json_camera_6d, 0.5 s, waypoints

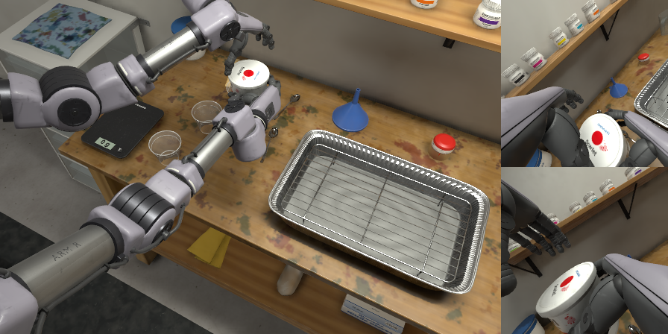R 3 -212 1056, -40 -50 76, 88 -45 17, 87, tips 15 -11 123, 25 93 126, 5 89 126, -14 86 122, -36 86 110. L -4 -263 981, 1 59 81, -68 60 -42, 96, tips 15 23 117, 27 -116 118, 5 -117 119, -17 -117 116, -42 -112 96. Base. Camera 1811, 0 -59 -80
{"right": {"position": [0.003, -0.212, 1.056], "rotation": [-0.254, -0.740, -0.623, 0.879, -0.446, 0.171], "gripper": 0.087, "thumb": [0.015, -0.011, 0.123], "index": [0.025, 0.093, 0.126], "middle": [0.005, 0.089, 0.126], "ring": [-0.014, 0.086, 0.122], "little": [-0.036, 0.086, 0.110]}, "left": {"position": [-0.004, -0.263, 0.981], "rotation": [0.729, 0.548, -0.410, -0.684, 0.595, -0.422], "gripper": 0.096, "thumb": [0.015, 0.023, 0.117], "index": [0.027, -0.116, 0.118], "middle": [0.005, -0.117, 0.119], "ring": [-0.017, -0.117, 0.116], "little": [-0.042, -0.112, 0.096]}, "base": [0.000, 0.000, 0.000]}

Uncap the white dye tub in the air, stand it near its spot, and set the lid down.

{"right": {"position": [0.002, -0.212, 1.055], "rotation": [-0.254, -0.740, -0.623, 0.879, -0.445, 0.171], "gripper": 0.072, "thumb": [0.014, -0.002, 0.124], "index": [0.027, 0.086, 0.127], "middle": [0.004, 0.076, 0.125], "ring": [-0.015, 0.085, 0.122], "little": [-0.036, 0.086, 0.110]}, "left": {"position": [-0.003, -0.226, 1.028], "rotation": [0.729, 0.551, -0.405, -0.683, 0.617, -0.391], "gripper": 0.096, "thumb": [0.015, 0.023, 0.117], "index": [0.027, -0.117, 0.118], "middle": [0.005, -0.117, 0.119], "ring": [-0.017, -0.117, 0.116], "little": [-0.042, -0.112, 0.096]}, "base": [0.000, 0.000, 0.000]}
